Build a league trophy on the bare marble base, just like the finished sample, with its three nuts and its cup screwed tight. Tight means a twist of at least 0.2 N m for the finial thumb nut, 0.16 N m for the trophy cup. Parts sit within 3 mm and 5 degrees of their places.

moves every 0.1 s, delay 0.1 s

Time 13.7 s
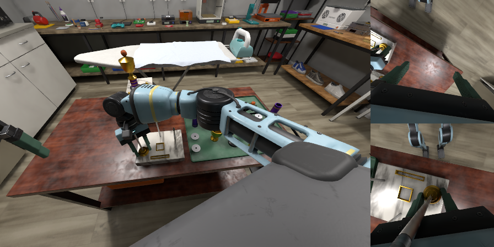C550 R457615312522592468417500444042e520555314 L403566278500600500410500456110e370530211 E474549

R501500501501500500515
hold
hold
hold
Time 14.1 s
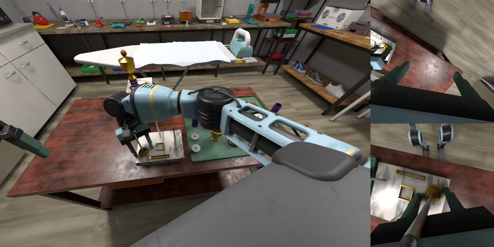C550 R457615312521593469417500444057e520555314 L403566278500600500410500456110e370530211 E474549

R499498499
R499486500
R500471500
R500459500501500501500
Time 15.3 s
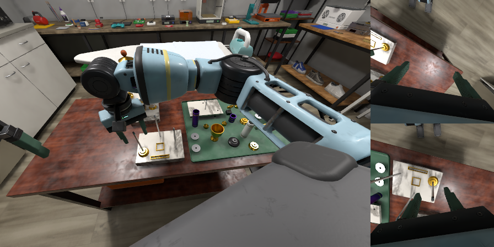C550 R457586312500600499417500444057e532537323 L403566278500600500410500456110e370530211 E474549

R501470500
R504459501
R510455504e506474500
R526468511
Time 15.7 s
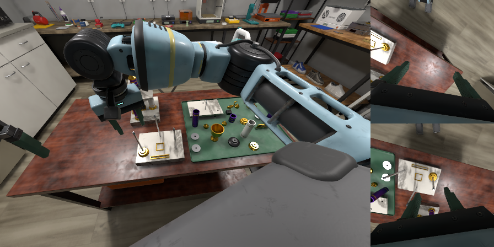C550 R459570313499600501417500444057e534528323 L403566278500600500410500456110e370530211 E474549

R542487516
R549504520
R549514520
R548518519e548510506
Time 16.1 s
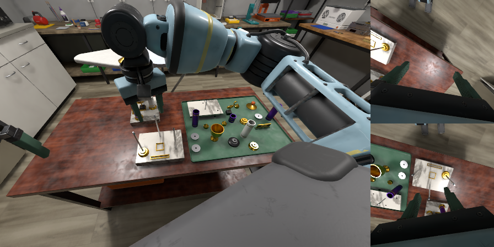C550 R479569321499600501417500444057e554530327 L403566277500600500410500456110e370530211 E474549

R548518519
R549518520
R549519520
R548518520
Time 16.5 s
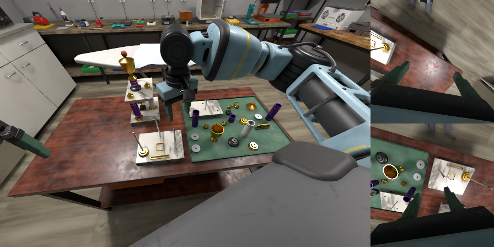C550 R500578330499600501417500444057e576536328 L403566278500600500410500456110e370530211 E474549

R548518519e545508490
R549518519e544506487
R549517520500500499500e544506484
R549517520e541506482
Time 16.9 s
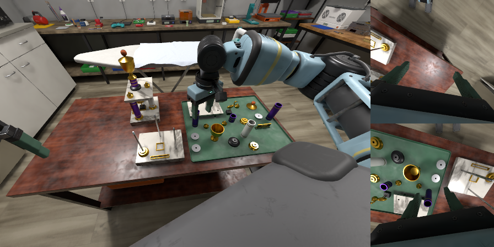C550 R521585338499600500417500444057e596539322 L403566278500600500410500456110e370530211 E474549

R549519519e537506481
R548518519e535505480
R548518520e531504480
R549518520e529503479
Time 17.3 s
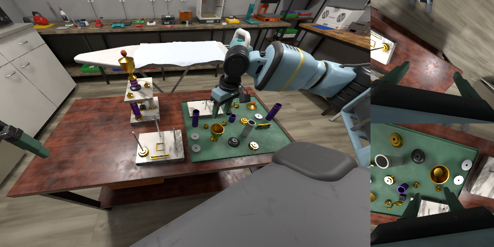C550 R543593347500600500417500444057e612541313 L403565277500600500410500456110e370530211 E474549

R549518519e526503479
R549518519e522501481
R549518520
R548517520
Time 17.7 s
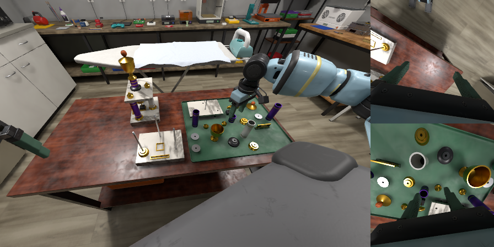C550 R564601355500600500417500444057e622542305 L403566277500600500410500456110e370530211 E474549

R546518518
R533522513
R518523507501500499500
R507515503
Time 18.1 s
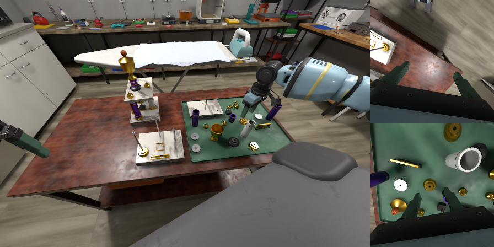C550 R578610361500600500417500444057e625543301 L403566278500600500410500456110e370530211 E474549

hold
hold
hold
R500512500
R499523499499499501500
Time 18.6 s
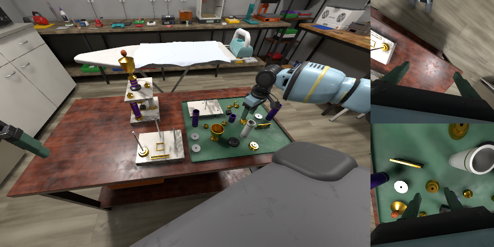C550 R579612362500600501417501444057e625544301 L403566278500600500410500456110e370530211 E474549

R499526499
R500522500500500500500
R500513500
R500504500
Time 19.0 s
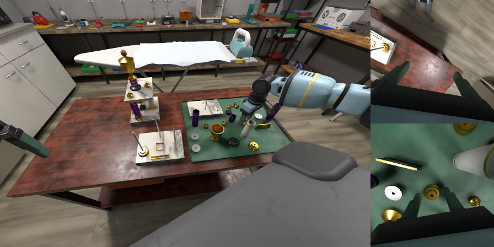C550 R579622361500600500418500443057e624546302 L403566278500600500410500456110e370530211 E474549

hold
hold
R500500500500500500484
hold
hold
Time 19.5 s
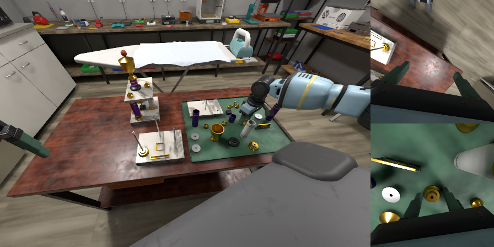C550 R579622361500600500418500443043e624546302 L403566278500600500410500456110e370530211 E474549

hold
R500493500
R499480500500500500497
R491470498500501500500
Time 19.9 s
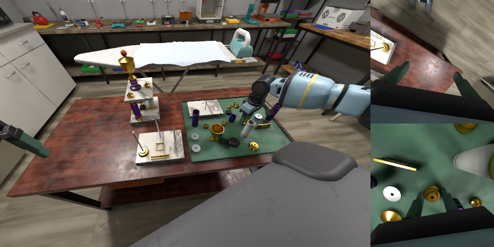C550 R579618361500600500418500443043e624545302 L403566278500600500410500456110e370530211 E474549

R477466494e497491504
R464469491500501500500
R456475489500502500500
R453480488499502500500
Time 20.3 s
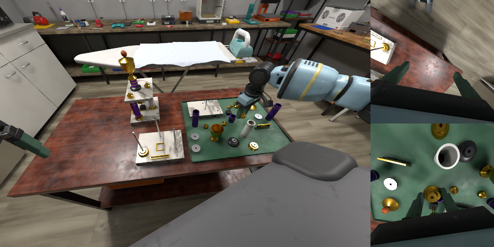C550 R565606358500600501417500445043e621543305 L403566278500600500410500456110e370530211 E474549

R453481488
R452481488500501500500e476496520
R453481488500502500500
R453480488
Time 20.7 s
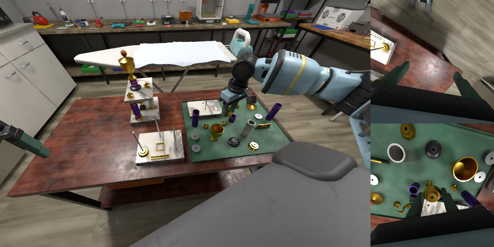C550 R544597352500600501415500447043e611542314 L403566277500600500410500456110e370530211 E474549

R452481487499502500500
R452481488
R452481488500502500500e465492517
R452480487
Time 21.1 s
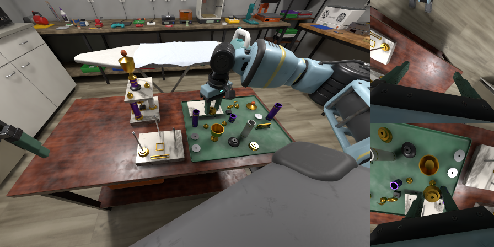C550 R523588347500600500414500449043e595540322 L403566278500600500410500456110e370530211 E474549

R453480487500501501500
R453481488500502501500
R452481488500502500500
R452481488500502500500e455487507
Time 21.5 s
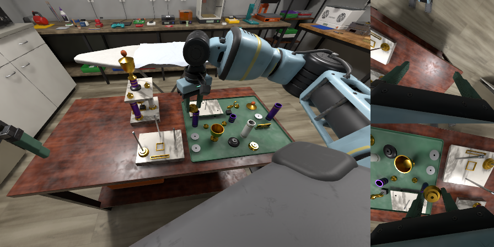C550 R502580341500600500413500452043e577537327 L403566278500600500410500456110e370530211 E474549

R453481487
R453481487500501500500
R452480488500502501500
R457482489
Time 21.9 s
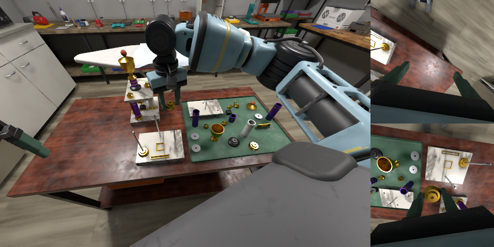C550 R481571336500600500411500454043e556531328 L403566277500600500410500456110e370530211 E474549

R466486490500501500500
R478491494
R490496498
hold
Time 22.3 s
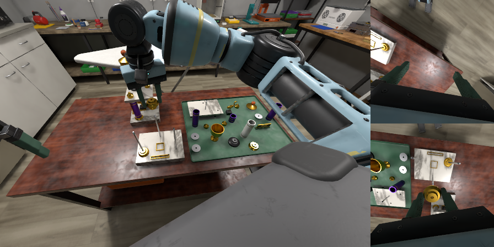C550 R471567333500600500411500455043e546529326 L403566278500600500410500456110e370530211 E474549

hold
hold
R500513498e503504501
R501526497e505510502
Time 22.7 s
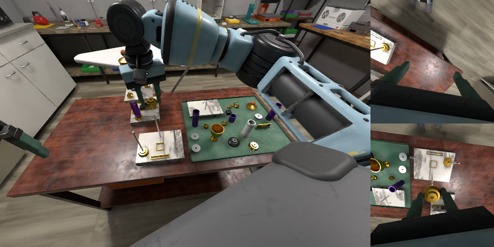C550 R471569333500600500411500455043e546529326 L403566278500600500410500456110e370530211 E474549

R501530499e505514502
R500527500
R500526500
R500524500499500500500
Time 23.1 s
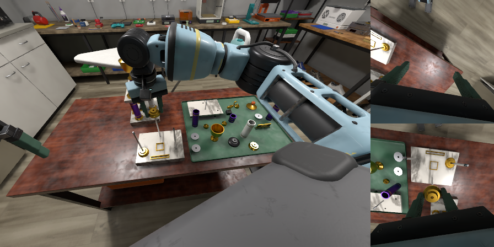C550 R471581332500600500411500455043e547535327 L403566278500600500410500456110e370530211 E474549

R500522500494500497500
R500522500488500494500
R500521500485500493500
R500521500485500492500
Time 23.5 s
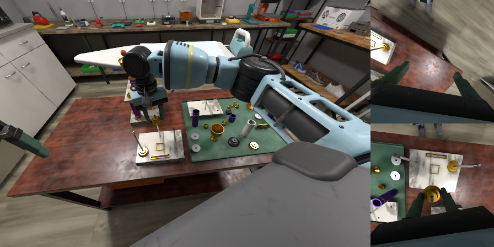C550 R471591332507599484411499455043e542542326 L403566277500600500410500456110e370530211 E474549

R500522500485500492500
R501527499486500493500
R501536500492500496500e483517493
R500543500e490518495
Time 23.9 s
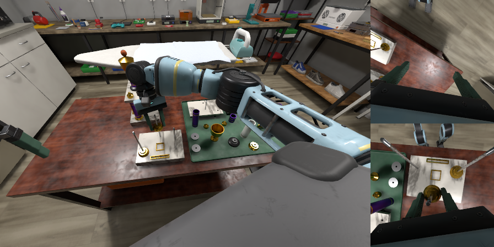C550 R471603332517593466411500455043e533549322 L403566278500600500410500456110e370530211 E474549

R500537500
R500525500
R500512500
R500504500
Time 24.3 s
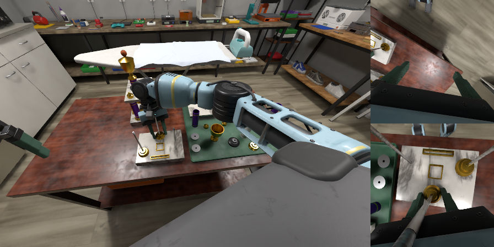C550 R471615332517593466411500455043e532554321 L403566278500600500410500456110e370530211 E474549

hold
hold
R500500500500500500514
hold
hold
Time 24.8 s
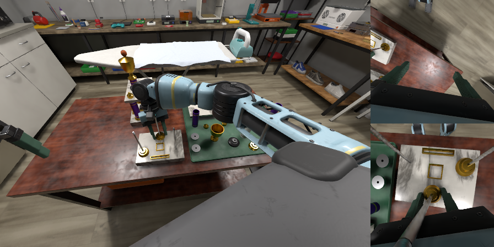C550 R471615332517593466411500455057e532554321 L403566278500600500410500456110e370530211 E474549

hold
R500493500
R500480501499500499500
R499465501500500500500
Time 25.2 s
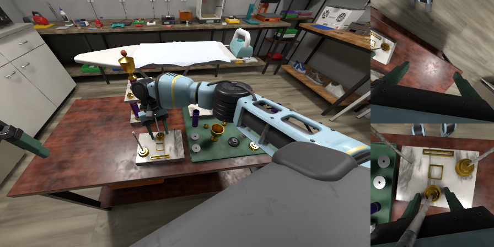C550 R471611332517592466411500455057e532553321 L403566278500600500410500456110e370530211 E474549

R499454500501500500500
R500456500505500502500e511475507
R500469500511500506500
R501479501515500508500
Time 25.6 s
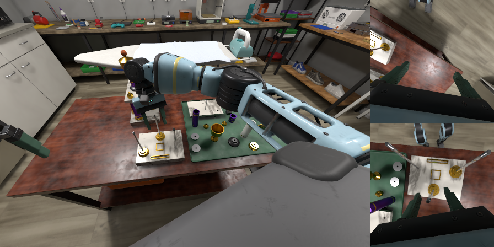C550 R471594332513596474411500455057e538543324 L403566278500600500410500456110e370530211 E474549

R500482501516500508500
R499484500515500507500
R499487500512500506500
R500484500508500504500
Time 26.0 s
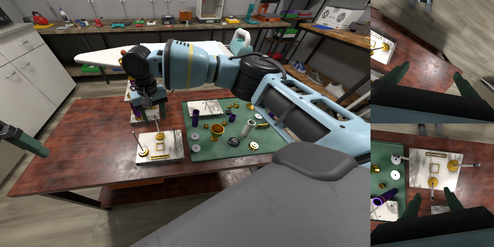C550 R471587332502600496411500455057e546538327 L403566278500600500410500456110e370530211 E474549

R501476501504500502500
R512475499e511486502
R530482497499499500500e529490504
R545492496e545496504
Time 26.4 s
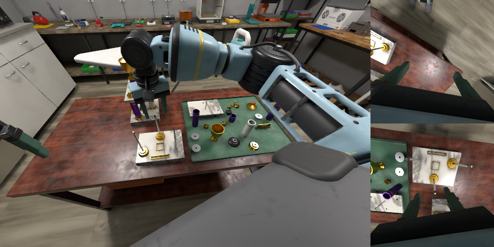C550 R477578332500600500411500454057e553533328 L404566277500600500410500456110e370530211 E474549

R551501496500498500500
R552508495
R552510495499498499500
R552509495499498500500
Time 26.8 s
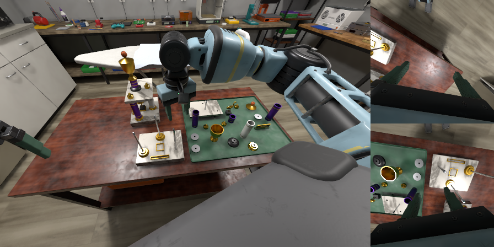C550 R500581330500600500412500452057e576537328 L403567278500600500410500456110e370530211 E474549

R553509495499498500500
R553509495500498499500
R552509495500498499500
R552509495499498499500
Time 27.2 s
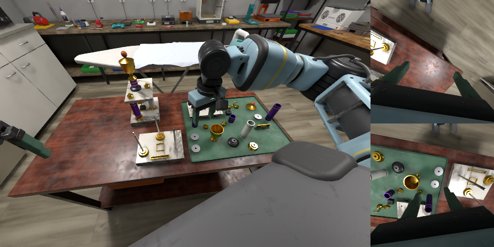C550 R523584328500600500414500449057e598539321 L403567278500600500410500456110e370530211 E474549

R552509495499498500500
R553509495
R553509495500498499500
R552509495
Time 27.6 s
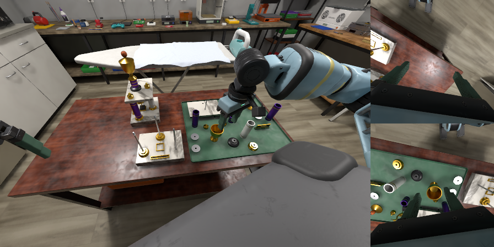C550 R546588326500600500415500447057e620540307 L403567278500600500410500456110e370530211 E474549

R552508495500498500500
R552510496500498500500
R551516495
R543525496500499499500e522498463
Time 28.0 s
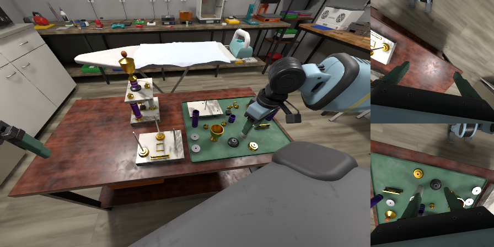C550 R568594324500600500417500445057e636538287 L403567278500600500410500456110e370530211 E474549

R532536497e513502474 Le499503501
R520541498500499500500e507502487
R509537499500499500500e501501499
R503525500e499501504
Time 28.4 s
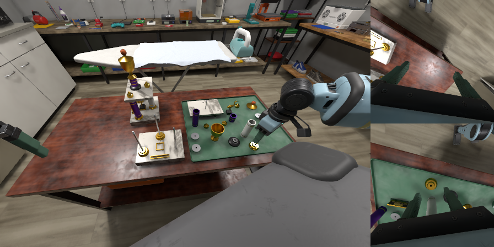C550 R578608322500600500418500443057e639537280 L403565278500600500410500456110e370529211 E474549

R500511500e499501503
Re500501502
hold
R500500500
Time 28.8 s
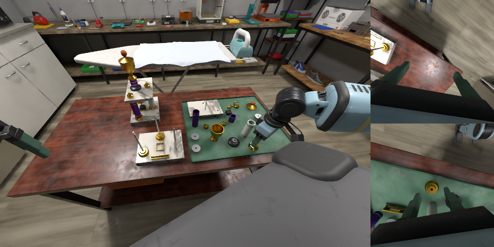C550 R578612323500600500418500443057e639538280 L403566278500600500410500456110e370530211 E474549

hold
R501506500
R502517499
R502524500
R501524500
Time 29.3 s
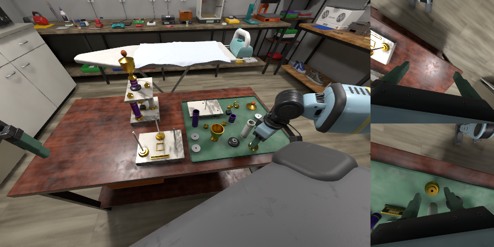C550 R579617322500600499417500444057e639539282 L403566278500600500410500456110e370530211 E474549

R500517500
R500508500
hold
hold
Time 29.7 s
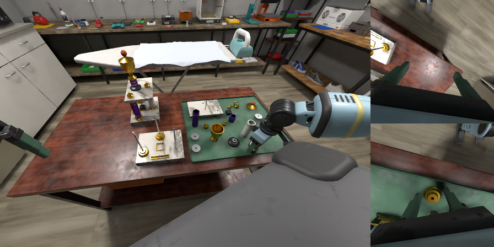C550 R579623322500600500417500444057e638539283 L403566278500600500410500456110e370530211 E474549

R500500500500500500484
hold
hold
hold
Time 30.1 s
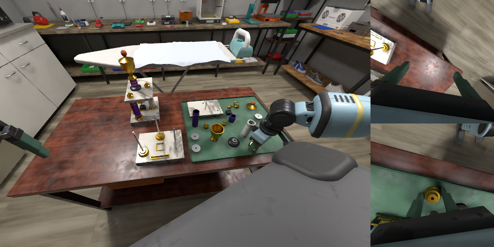C550 R579623322500600500417500444043e638539283 L403566278500600500410500456110e370530211 E474549

R500498500
R498487500500499500497
R493476499500498500500
R478472498500492500500
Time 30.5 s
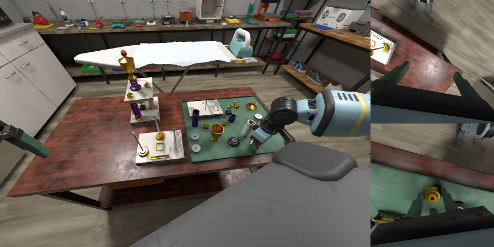C550 R577617322500600500418500442043e638539282 L403566278500600500410500456110e370530211 E474549

R462472498500486500500
R454474498500483500500
R453474498500482500500
R453474497500482500500e473503537
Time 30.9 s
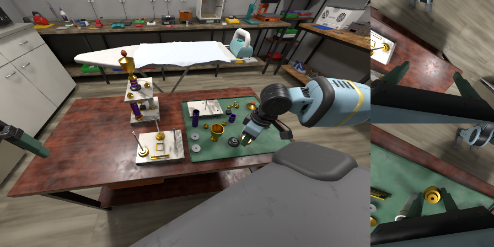C550 R559605321500600500434500424043e631541294 L403566278500600500410500456110e370530211 E474549

R453475497500482500500e468499538
R454475497500482500500e466497536
R454475497500482500500e461496535
R454474497500483500500
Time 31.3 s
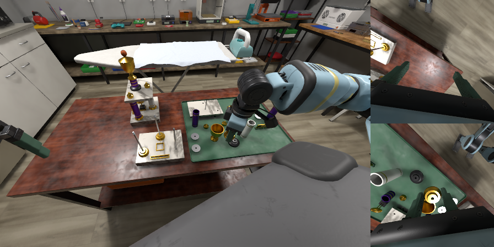C550 R539594320500600501458501409043e615540310 L403566277500600500410500456110e370530211 E474549

R454474497500483500500
R453474497500482500500
R453475496499482500500
R454475497500482501500
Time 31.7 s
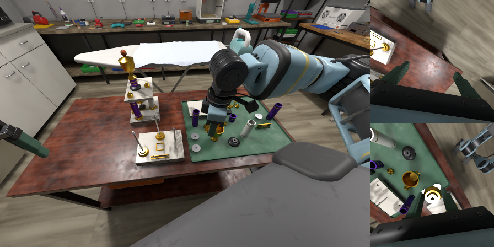C550 R519582318501600500483500401043e595536322 L403565277500600500410500456110e370529211 E474549

R454475497500482501500e453484514
R454475497500483500500e452482511
R456476497500483500500e454487508
R463480497500485500500e459490504
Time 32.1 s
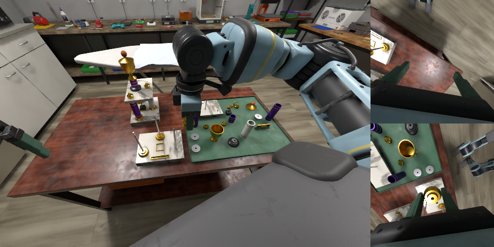C549 R499571317500600500510500401043e574530327 L404566277500600500410500456110e370530211 E474549

R471483498500489500500
R484491499500494501500
hold
hold
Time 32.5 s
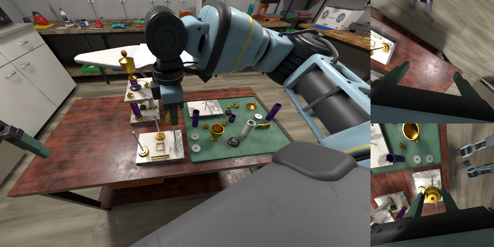C550 R491568317500600500521500402043e565528328 L403566278500600500410500456110e370530211 E474549

hold
R501512500
R501525501501500499500
R501529501
